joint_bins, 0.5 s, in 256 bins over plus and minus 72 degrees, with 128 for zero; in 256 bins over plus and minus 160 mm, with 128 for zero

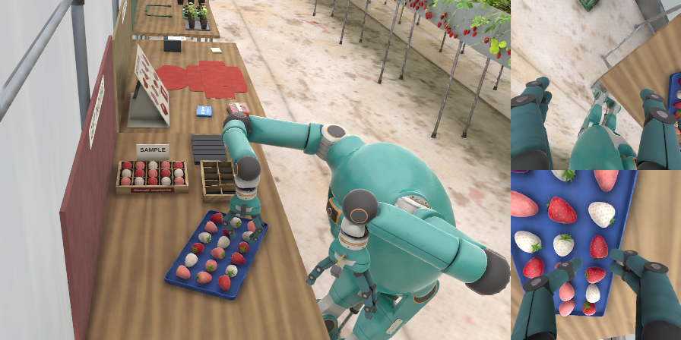R joints 114 48 -72 106 98 -92 -70, 449 -37 66, -1 0 -100, -90 44 1, 40, tips 0 -29 146, 12 28 146, -12 28 147. L joints 140 111 -87 111 -66 110 -21, 376 412 226, 0 0 -100, 59 -81 0, 126, tips 0 75 145, 12 -74 147, -12 -74 147. Torso joints 395. Camera 905 1157 1027, -32 -81 -50, -94 32 8

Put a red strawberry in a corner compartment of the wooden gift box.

125 128 127 131 125 130 127 81 128 128 128 128 128 128 128 128 128 128 128 128 128 128 128 128 255 128 128 128 128 128 128 128 128 128 128
